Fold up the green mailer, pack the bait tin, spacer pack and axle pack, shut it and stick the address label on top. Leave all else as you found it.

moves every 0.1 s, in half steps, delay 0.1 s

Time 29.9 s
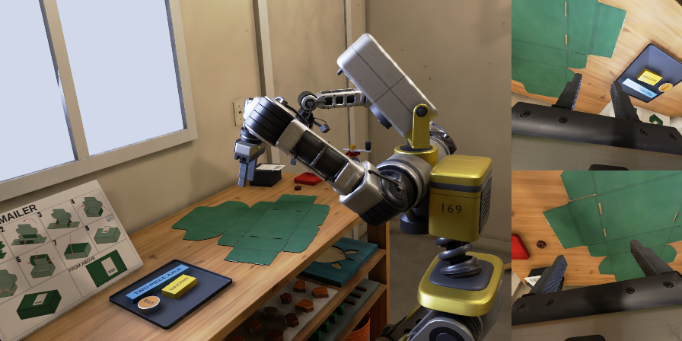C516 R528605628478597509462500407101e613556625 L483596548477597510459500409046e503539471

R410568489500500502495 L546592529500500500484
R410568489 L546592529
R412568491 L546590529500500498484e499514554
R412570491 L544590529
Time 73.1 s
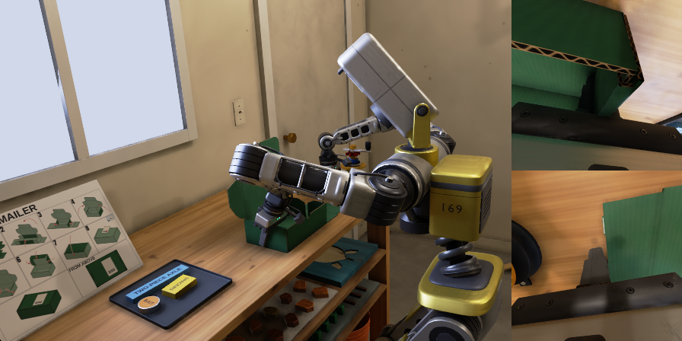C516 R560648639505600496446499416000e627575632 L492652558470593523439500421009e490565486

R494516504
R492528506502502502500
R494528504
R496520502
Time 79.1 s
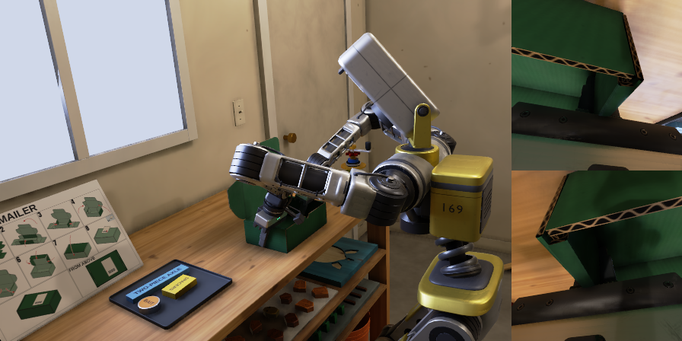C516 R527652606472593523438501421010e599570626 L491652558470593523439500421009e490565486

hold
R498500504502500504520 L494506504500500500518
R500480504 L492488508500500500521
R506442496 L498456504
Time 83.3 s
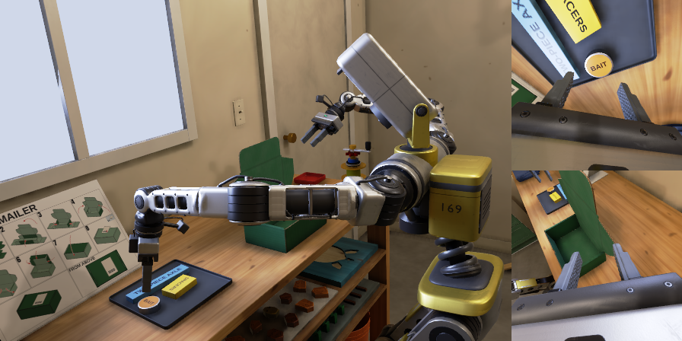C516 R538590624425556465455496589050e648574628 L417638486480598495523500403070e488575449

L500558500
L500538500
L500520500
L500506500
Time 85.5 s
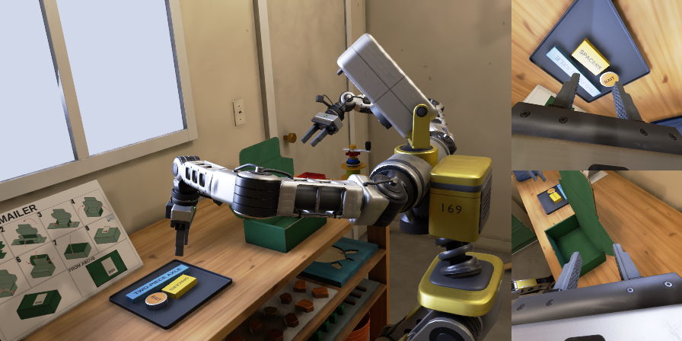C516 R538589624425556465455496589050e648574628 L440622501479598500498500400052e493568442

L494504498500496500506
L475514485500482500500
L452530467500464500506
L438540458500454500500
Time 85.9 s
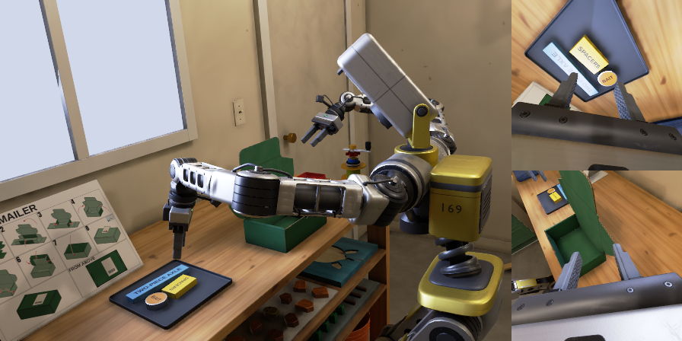C516 R538590624425556465455496589050e648574628 L436624499479598499506500400064e492568443

L438540458500454500504
L446544465500458500500
L456552471500466500500
L473564484500480500500
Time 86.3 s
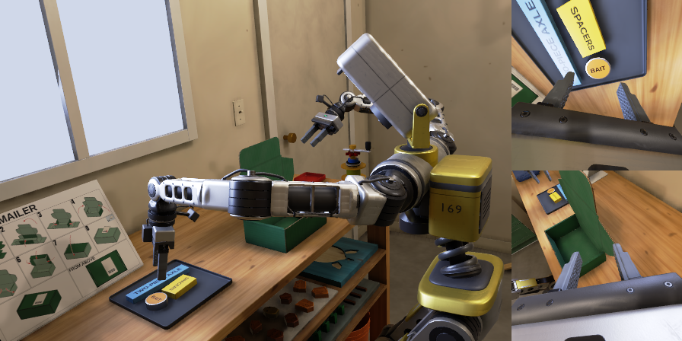C516 R538590624425556465455496589050e648574628 L424633491481598492538500407068e489571448

L488572493
L498570498
L500558500
L500538500
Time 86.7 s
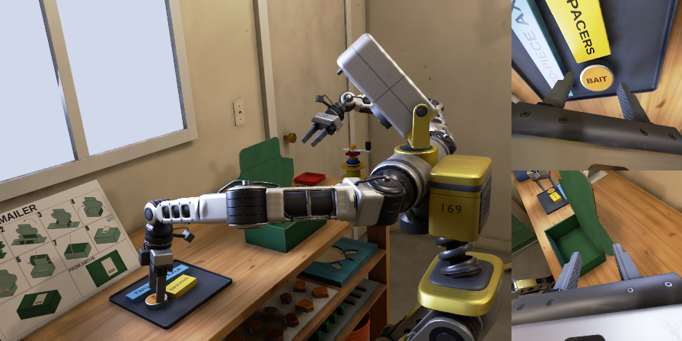C516 R538590624425556465455496589050e648574628 L421648490482598491543500410068e487577451

L500520500500500500483
hold
hold
hold
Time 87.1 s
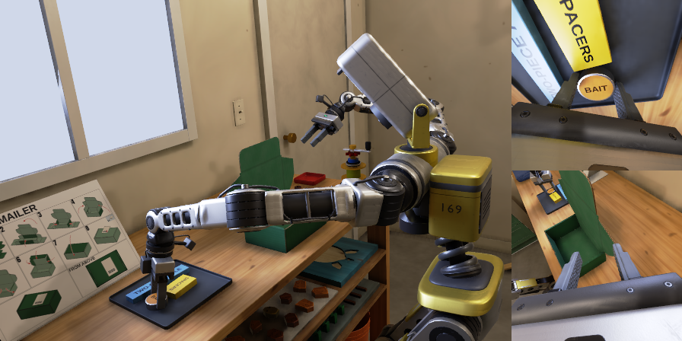C516 R538590624425556465455496589050e648574628 L421652490482598491543500410054e487580452

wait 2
L500450500
L502400502
L510380507
L519396513500504500500
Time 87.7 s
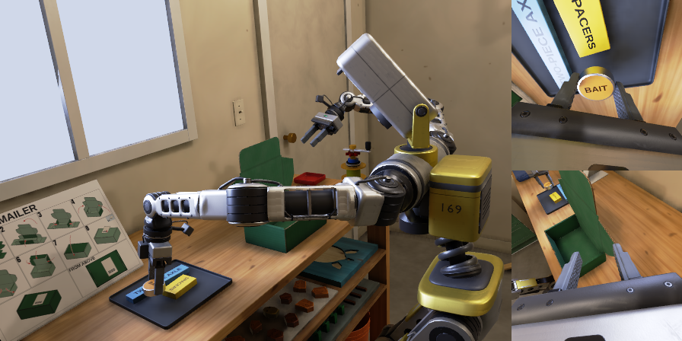C516 R538590624425556465455496589050e648574628 L422638490481598491543500410054e488576451

L539422526500516500500
L560448539500530500500
L581472553500540500500
L593490563500544500500
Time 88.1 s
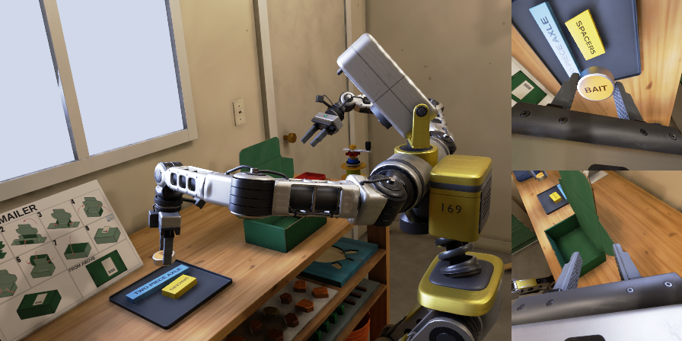C516 R538590624425556465455496589050e648574628 L432623496480598494529500404054e490570447

L602500568500546498500
L604500570500546498500
L606502570500546500500e502486506
L604502572500546500500
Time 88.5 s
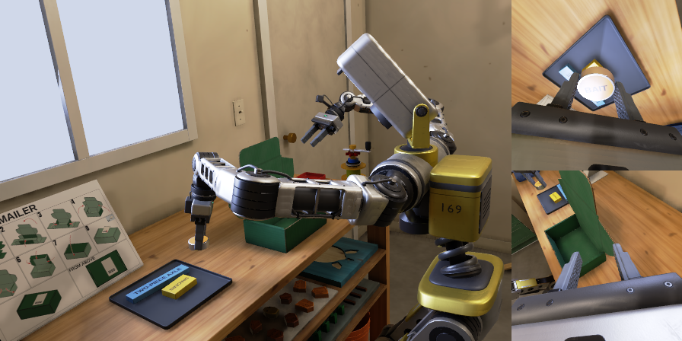C516 R538590624425556465455496589050e648574628 L453623510479598501496500400054e492569443

L600502576500546498500
L594502579500544498500
L585502587500538498500
L575502594500532498500e489478580
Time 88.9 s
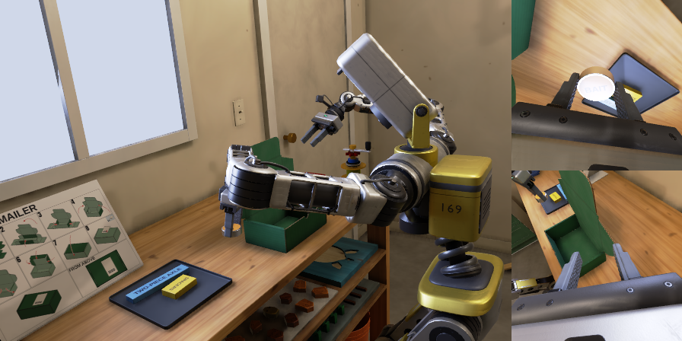C516 R538590624425556465455496589050e648574628 L474623527480598507464500407054e491565449

L562502602500524498500e493478594
L552504609500518500500e498482604
L546504615502516500500e504490610
L539504616502518500500e510498611
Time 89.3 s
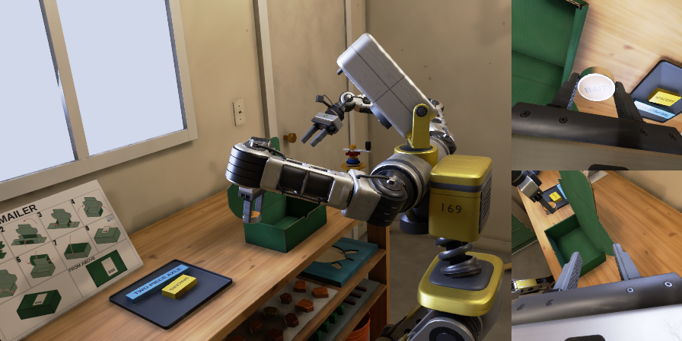C516 R538590624425556465455496589050e648574628 L487624549482598510448499414054e489561469

L536510610500518500500e516506605
R500500500 L533522598500516500500
L522544569
L510566537502504500500
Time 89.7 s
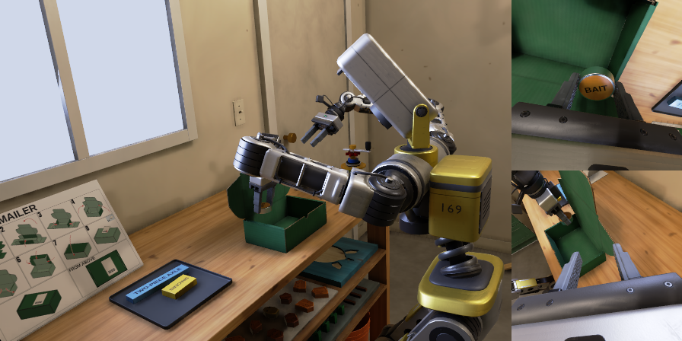C516 R538590624425556465455496589050e648574628 L494627571484598512439499421054e493562492

L501582512
L500586502
L500578500
L500564500
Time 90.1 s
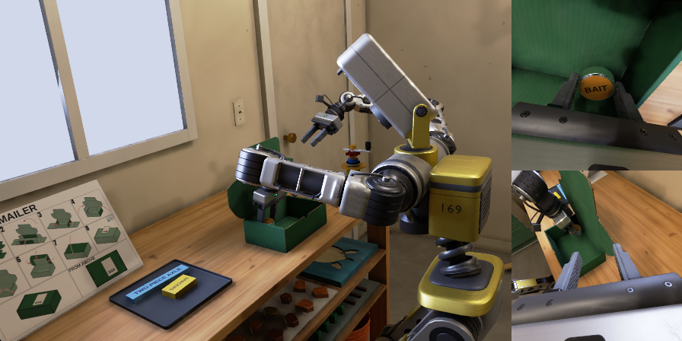C516 R538589624425556465455496589050e648574628 L495644574484598512438500422054e492570498

L500538500
L500518498500500500513
hold
hold
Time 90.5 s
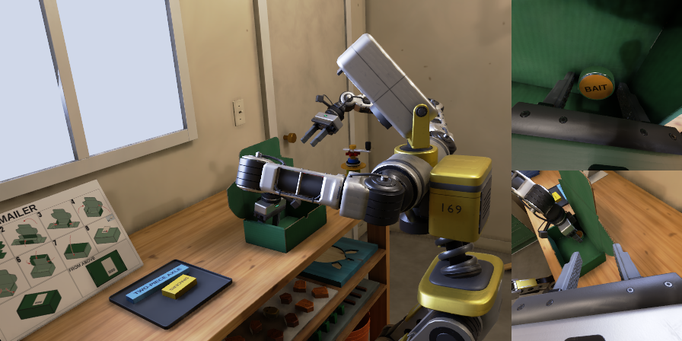C516 R538589624425556465455496589050e648574628 L495651574484598513438500422067e492575499

hold
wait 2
L504454498e502472492
L506408494e505446482
L509388490
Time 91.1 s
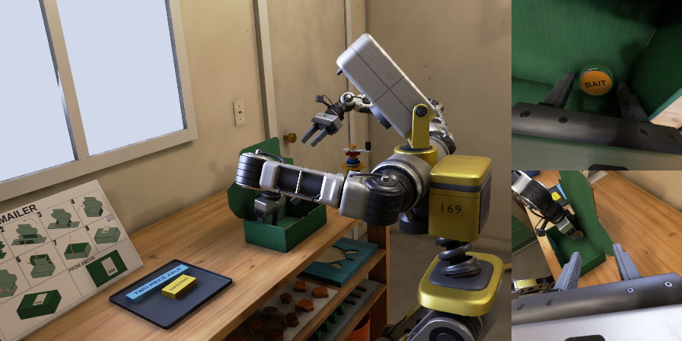C516 R537590624425556465455496589050e648574628 L496645573484598513438500422067e492573499

L505398482
L494420462500498500500
L480446437502498502500
L465474412502498502500
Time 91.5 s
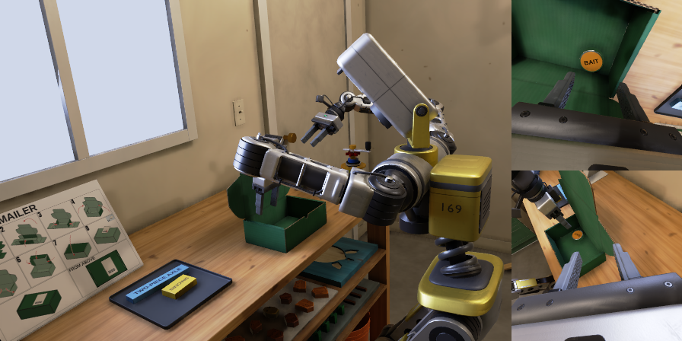C516 R538590624425556465455496589050e648574628 L495626567483598513438500421067e492562492

L458490397502498502500e486494393
L454498391502496502500
L450498391
L444498397500498502500
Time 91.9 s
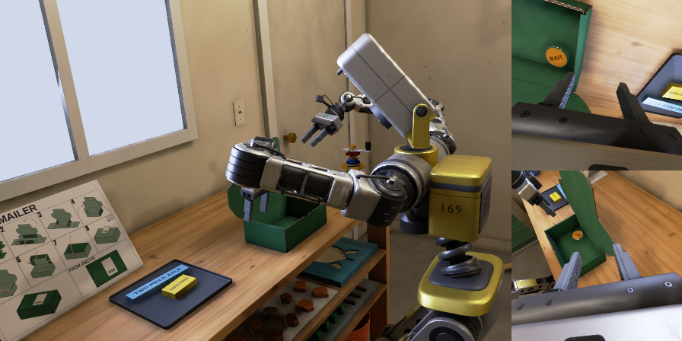C516 R538590624425556465455496589050e648574628 L486623546481597515440501420067e489561469

L435500406500498504511
L425502418502496504500
L416506425502496504521e514526433
L406508433e513520449
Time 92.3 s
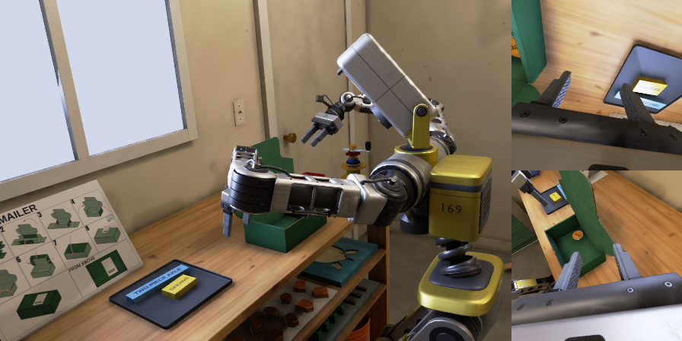C516 R538589624425556465455496589050e648574628 L472623526479596516441500419088e491567448

L397506440502496502510e510518465
L393508444502496504500e505518476
L393510446502496504510e503516486
L393508446502496504500e500512494
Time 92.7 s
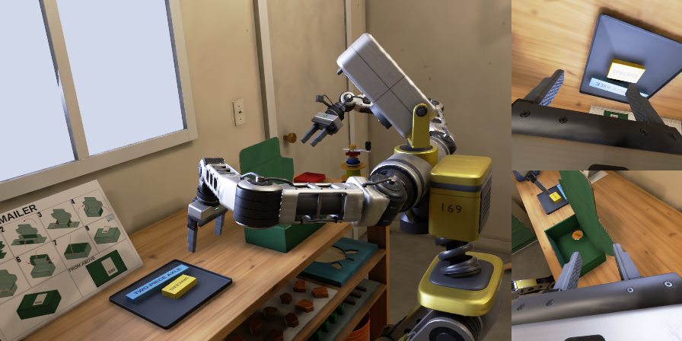C516 R538589624425556465455496589050e648574628 L450625514477596517443500418108e493571439

L399508450502498504500
L436504468
hold
hold
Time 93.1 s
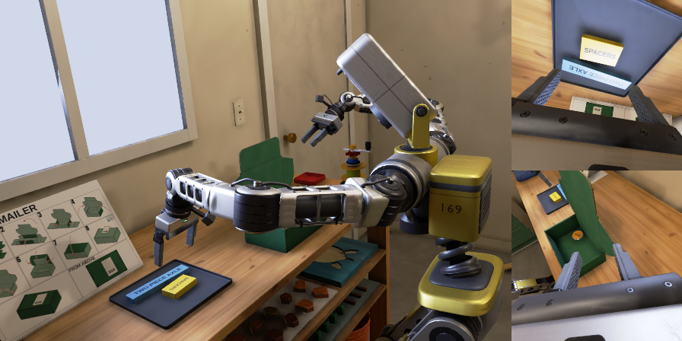C516 R537589624425556465455496589050e648574628 L433627505475595517444501417108e492574439

L502498502
hold
hold
L500534500500498500500
L500570500
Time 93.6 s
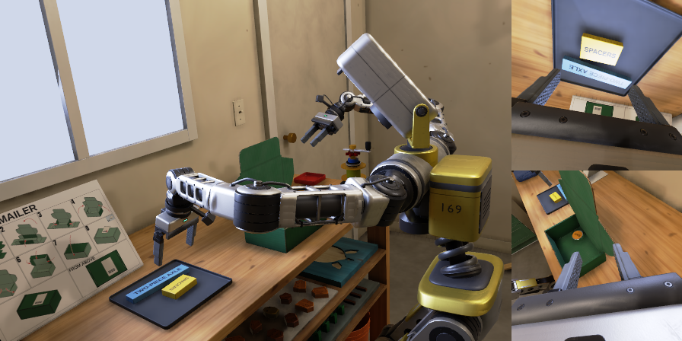C516 R538589624425556465455496589050e648574628 L433626505475595517444500417108e492574439

L500586498
L500580500
L500570500
L500560500
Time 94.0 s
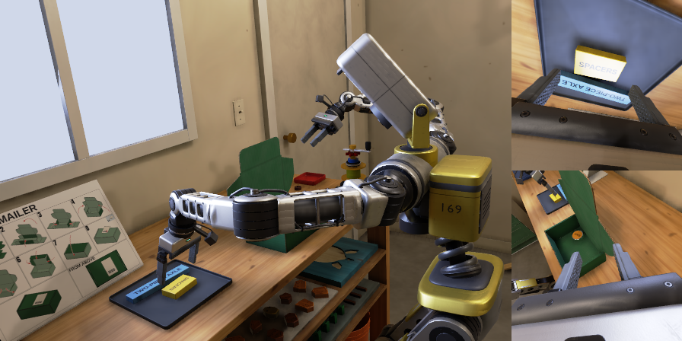C516 R538589624425556465455496589050e648574628 L433642505475595517445500417108e491579440

L500540500
L500520500
L500506500
hold
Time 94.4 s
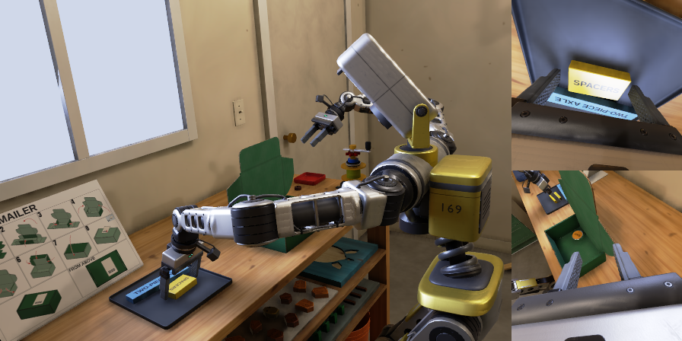C516 R538589624425556465455496589050e648574628 L433651505474595517445500417108e491582441

hold
L500500500500500500473
hold
hold
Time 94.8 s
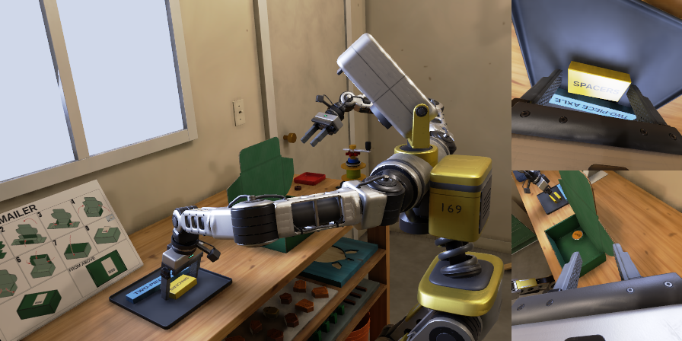C516 R538589624425556465455496589050e648574628 L433651505474595517445500417087e491582441

hold
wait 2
L500446500e506478492
L502396500e509462490
L512378507
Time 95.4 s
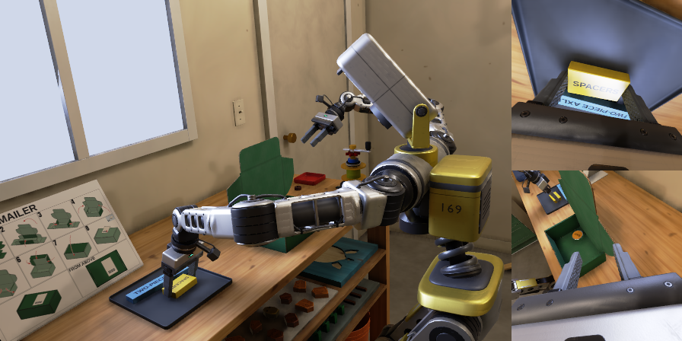C516 R537590624425556465455496589050e648574628 L433648505475595517445500417083e491580440

L525396513
L545424525
L568450536500502500500
L591476549500504500500
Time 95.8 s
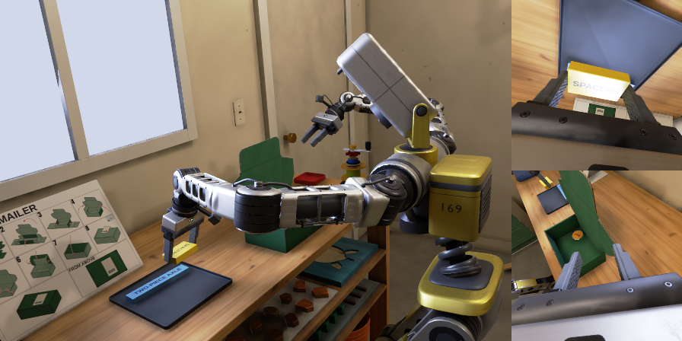C516 R538590624425556465455496589050e648574628 L439626508474595517445500417083e493573438

L605492556500506500500e502482508
L611500562500506500500
L611500564500504500500
L604500570500504500500
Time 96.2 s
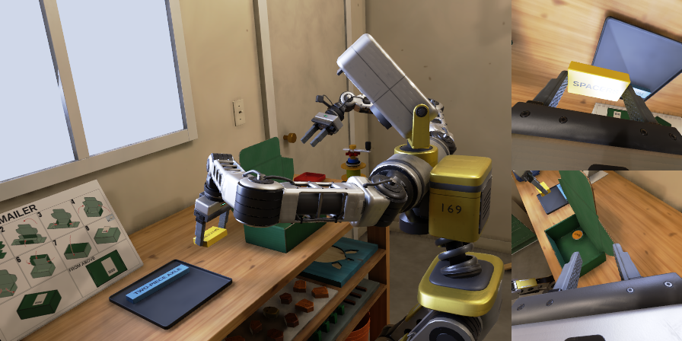C516 R538590624425556465455496589050e648574628 L460623519474595518442500419083e493570440

L594502577500504498500
L583502589500504498500e485466587
L577504598e488466603
L566502606e495472616
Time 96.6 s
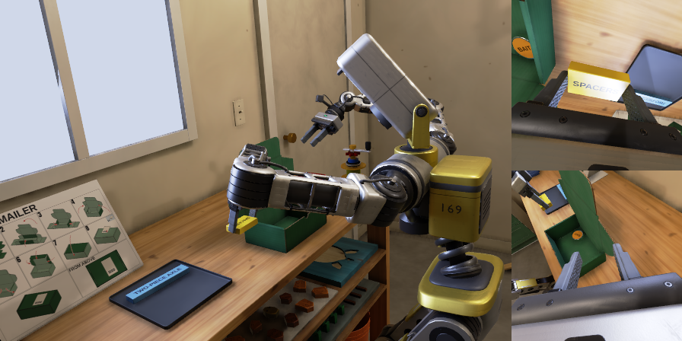C516 R538589624425556465455496589050e648574628 L480623535475595518440500420083e490564454

L560504614e503482622
L555502617e513486625
L556502615
L554502615502502500500
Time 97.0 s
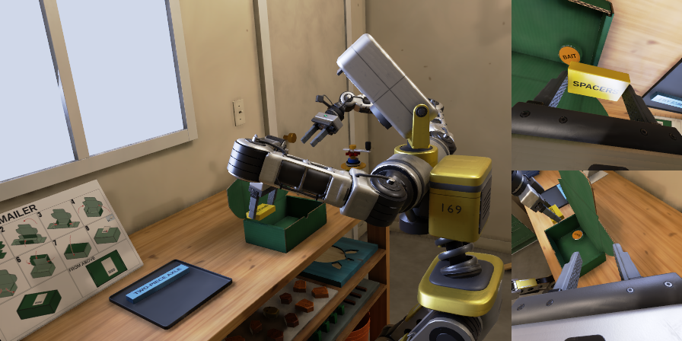C516 R538590624425556465455496589050e648574628 L493624559475595518440499420083e491560480

L554504615
L552508613
L546516603
L532540574
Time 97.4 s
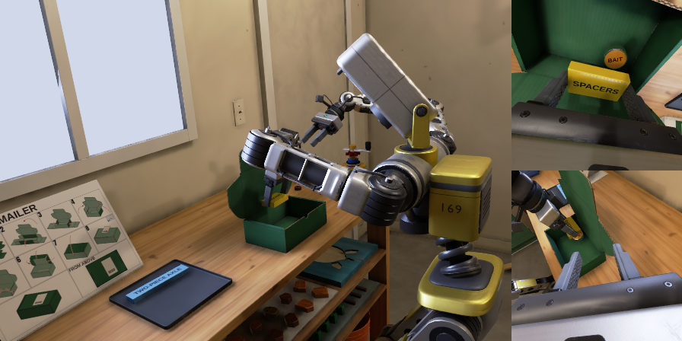C516 R538590624425556465455496589050e648574628 L505625583476595518439500420083e499561505

L516562543
L503582516
L498588504e499538514
L500582500500502500500
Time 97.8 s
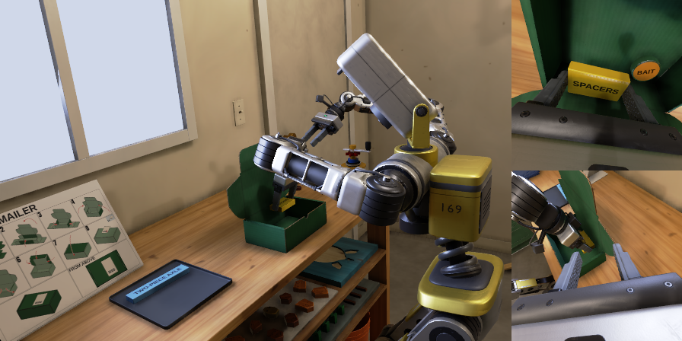C516 R538589624425556465455496589050e648574628 L510637594475595519439500420083e504569516

L500566500
L498540498
L498518498500500500513
hold
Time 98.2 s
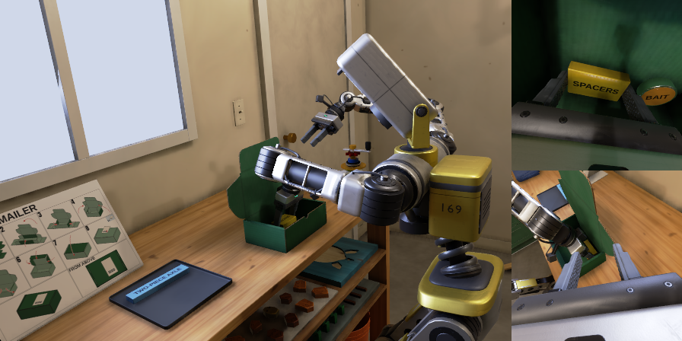C516 R538590624425556465455496589050e648574628 L510651594476595519439500421083e504576518

hold
L500500500
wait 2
L504452498
L508402494
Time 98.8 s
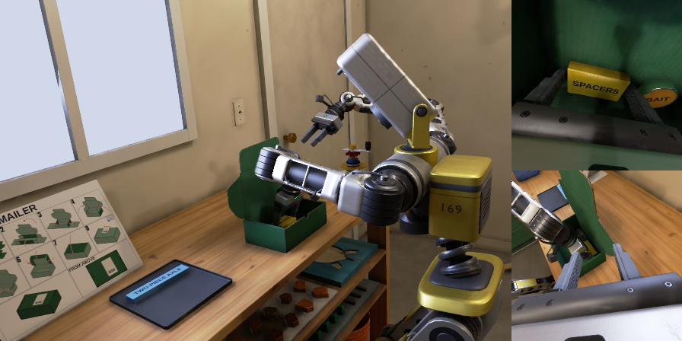C516 R538590624425556465455496589050e648574628 L510651594476595518439500421096e504576518

L509382488
L503394478500498500500
L485424453500488498500
L466454424500476498500
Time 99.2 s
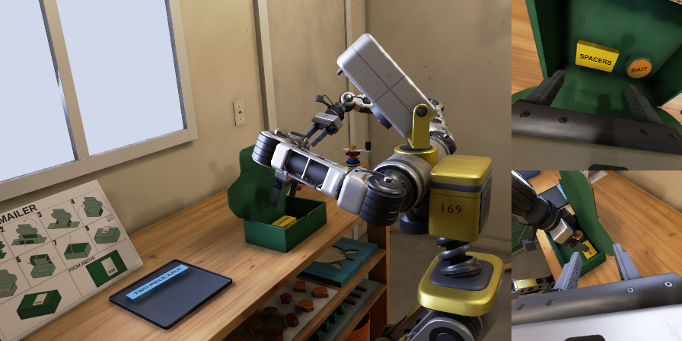C516 R538590624425556465455496589050e648574628 L511628590475595519440500420096e503565513

L450478401500468496500e463470416
L442492389500466496500
L440498384500464496500
L441500382500464496500
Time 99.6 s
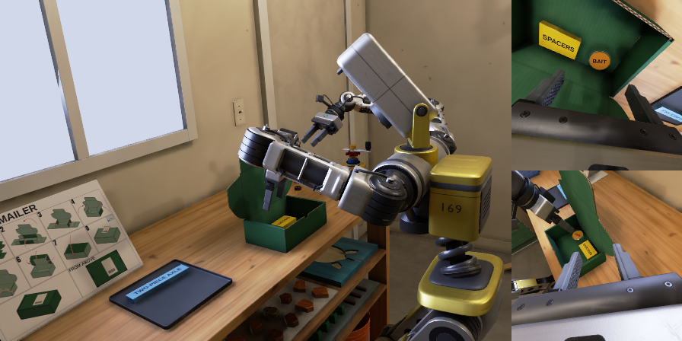C516 R538589624425556465455496589050e648574628 L500623569474596514459502409096e496558496

L441500382498464496500
L438500384498464496500e486502395
L434500390498464496500e494504399
L428500398500464496495
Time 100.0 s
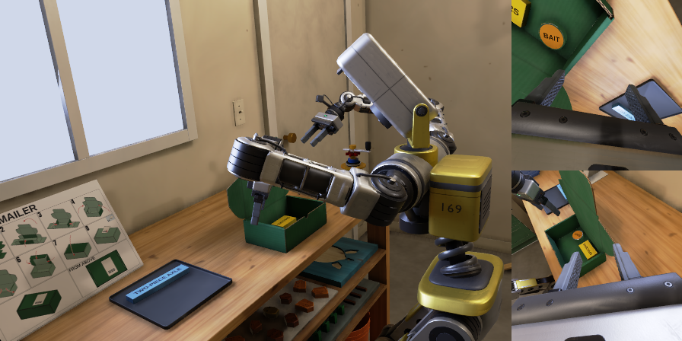C516 R538589624425556465455496589050e648574628 L487623544474596507485503401096e490559473

L419502411500462496500
L408502427498458496492
L395504442498454496500
L386506454498452496491
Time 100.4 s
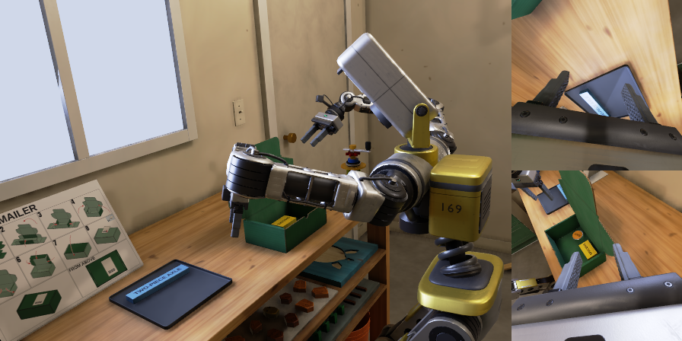C516 R538589624425556465455496589050e648574628 L469623527477597500514503401083e490562456

L382508461500452496500e495508514
L380506467500452496492
L380506469500452496500
L383508471500454496492
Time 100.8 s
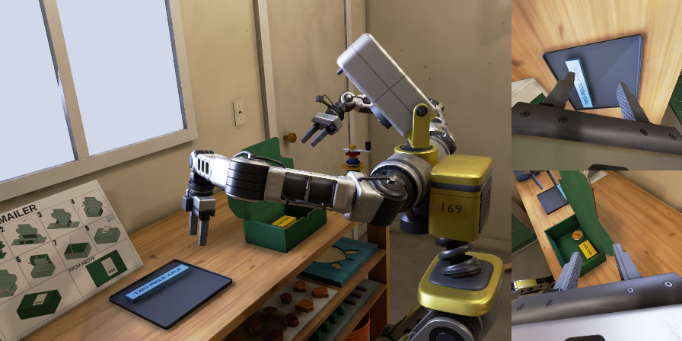C516 R538589624425556465455496589050e648574628 L444625518482598492548502412066e489565458

L405506477500464498500
L431502486500474500500
L444502491500478500500
L446502491500480500500
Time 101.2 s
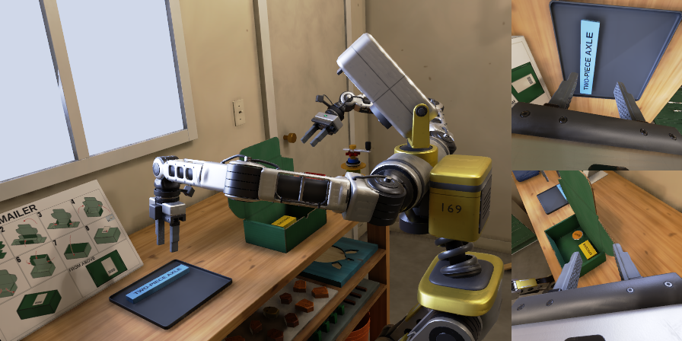C516 R538589624425556465455496589050e648574628 L426626513487598488569500427058e487570470

L454504491500484500500
L476502495
hold
hold
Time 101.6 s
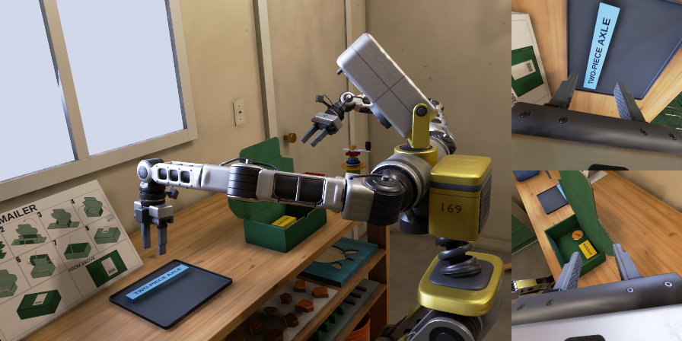C516 R538590624425556465455496589050e648574628 L418626512489599487575500434058e487575483

hold
L498534502
L496570502
L498586502
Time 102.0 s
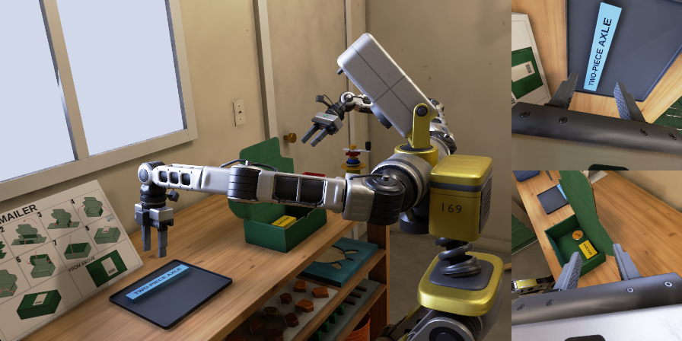C516 R538589624425556465455496589050e648574628 L418631512489598487575500434058e487576482

L498578502
L500570502
L500560502
L498540502
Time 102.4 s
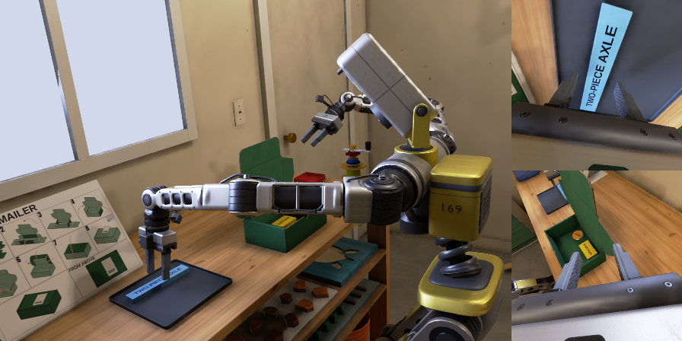C516 R538589624425556465455496589050e648574628 L418646512489598487575500434058e486584483

L500520500
hold
L500502500
hold
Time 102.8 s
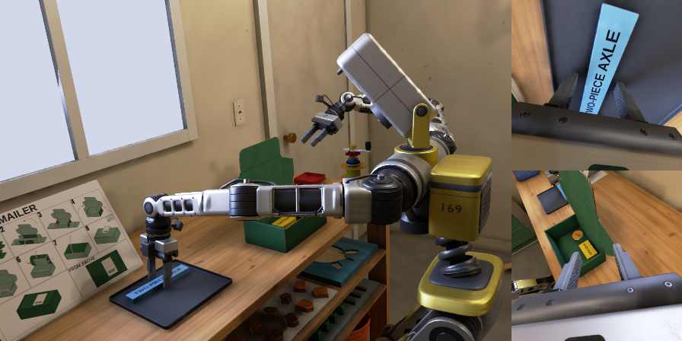C516 R538589624425556465455496589050e648574628 L418651512488598487575500434058e486587483

L500500500500500500474
hold
hold
hold
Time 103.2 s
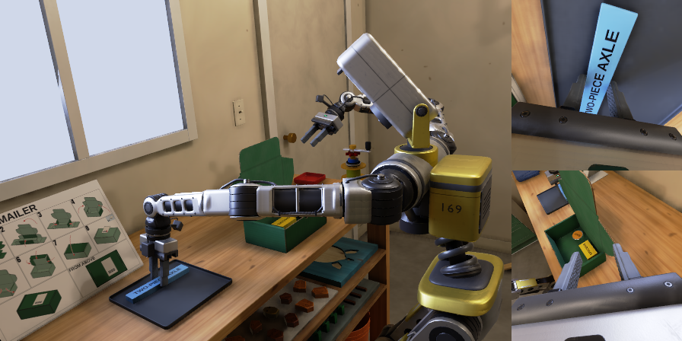C516 R538590624425556465455496589050e648574628 L418651512488598487575500434034e486587483

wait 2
L500448500
L502396502
L512376505
L526396505
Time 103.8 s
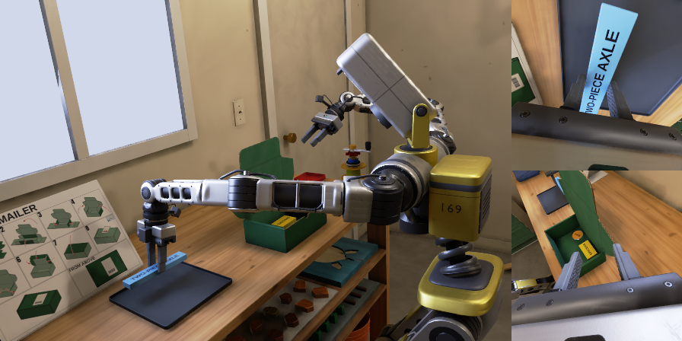C516 R538589624425556465455496589050e648574628 L418637513488598487575501434034e486581482

L545426511502500500500
L567452516506500500500e506448430
L589476521510498501500e508458422
L603490526510498501500e510470428
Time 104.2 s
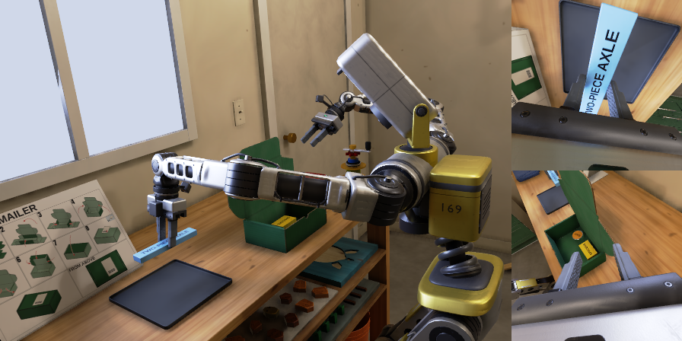C516 R538590624425556465455496589050e648574628 L429623515488599490575503434034e487569472

L614500531510498501500
L620502533512498499500
L624502535512496499500
L624502537512496499500
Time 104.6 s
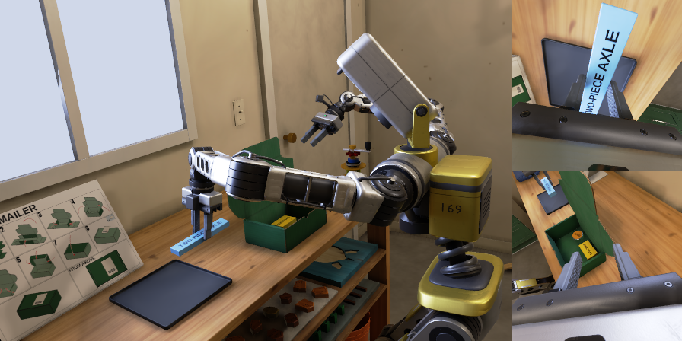C516 R538589624425556465455496589050e648574628 L453623521487599498576508436034e489565458

L620502543512498501500e506486492
L613502552512498501500e503484514
L604502566508498498500e500480542
L598504576506500498500e500478566
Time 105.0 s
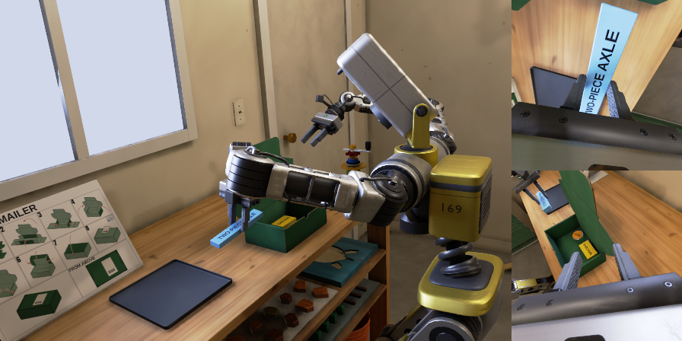C516 R538589624425556465455496589050e648574628 L478623531485599505577515438034e490562456

L591506587504500498500e501478586
L585504595504500498500e506480601
L581504599
L578504601504500500500
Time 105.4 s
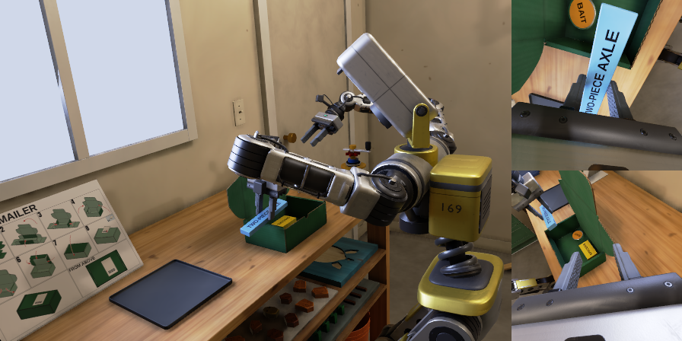C516 R538589624425556465455496589050e648574628 L497624550486599507577515439034e491557473

R491522514496504504500 L577508598504500500500
R476554533491512510500 L573512594504500500500
R465578548487516511500 L558532573504500500500
R463582552487518513500 L535554546e519520557
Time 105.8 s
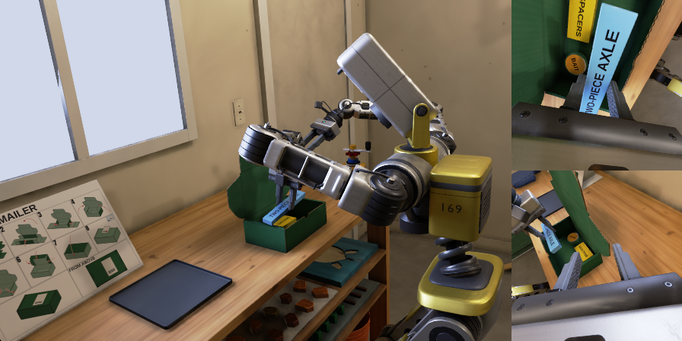C516 R534597628421551466460498591050e647576629 L513626570486599509577517439034e496557496

R464566542491522512500 L515576521e506528534
R466544530495528510500 L504586506
R469524520498534508500 L500584500
R469514516500536506500 L500574498
